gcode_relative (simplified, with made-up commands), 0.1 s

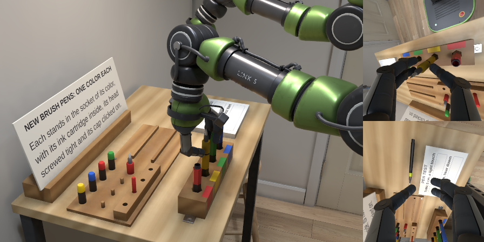R 525 -332 139, 0 1 -100, -97 -25 0, 30, tips 0 -24 145, 12 23 147, -12 23 146. L 396 34 120, -18 -45 -87, 32 81 -49, 24, tips 0 21 145, 12 -20 147, -12 -20 147. Base. Camera 193 777 585, 29 -83 -47, -94 -33 1

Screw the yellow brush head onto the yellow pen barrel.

T1 G91 G1 X0.0 Y0.0 Z0.0 A0.0 B0.0 C0.0 S30.3
T2 G91 G1 X-0.7 Y0.1 Z0.0 A-0.1 B0.0 C12.9 S24.0
